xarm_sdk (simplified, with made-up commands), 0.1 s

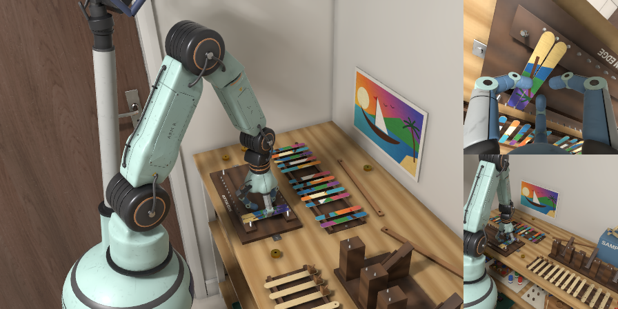R 305 126 804, 0 0 -100, -1 100 0, 29, tips 0 -22 133, 20 12 133, -19 11 132. Base. Camera -3 -901 1691, 19 82 -54, 95 -28 -10
arm.set_servo_cartesian([305.1, 125.5, 804.2, -179.8, -0.2, -179.3])
arm.set_gripper_position(175)
arm.move_thumb(0.0, -22.5, 132.6)
arm.move_index(19.8, 11.6, 132.5)
arm.move_middle(-19.3, 11.5, 132.5)
base.move(0.0, 0.0, 0.0)

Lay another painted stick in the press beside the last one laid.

arm.set_servo_cartesian([305.6, 125.7, 809.2, -179.8, -0.1, -179.3])
arm.set_gripper_position(177)
arm.move_thumb(0.0, -22.7, 132.6)
arm.move_index(20.1, 11.8, 132.4)
arm.move_middle(-19.6, 11.6, 132.4)
base.move(0.1, 0.0, 0.0)
